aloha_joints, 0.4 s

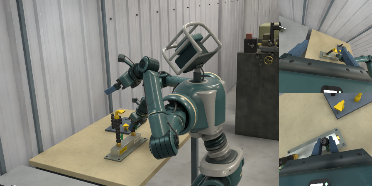R joints 93 16 -99 120 -123 98 117, 417 -28 95, 56 -13 -82, -23 -97 0, 23. L joints 96 108 -23 131 -61 83 44, 260 338 448, 87 -21 -46, -8 -96 28, 110. Torso joints 325. Base. Camera -496 1464 790, 48 -83 -27, -87 -48 -5
[1.680, 1.887, -0.399, 2.293, -1.056, 1.447, 0.765, 1.00, 1.620, 0.272, -1.731, 2.090, -2.144, 1.707, 2.050, 0.21, 0.325, 0.000, 0.000, 0.000]

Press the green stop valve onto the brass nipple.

[1.681, 1.887, -0.399, 2.294, -1.056, 1.447, 0.765, 1.00, 1.621, 0.274, -1.729, 2.089, -2.143, 1.706, 2.047, 0.31, 0.325, 0.000, 0.000, 0.000]
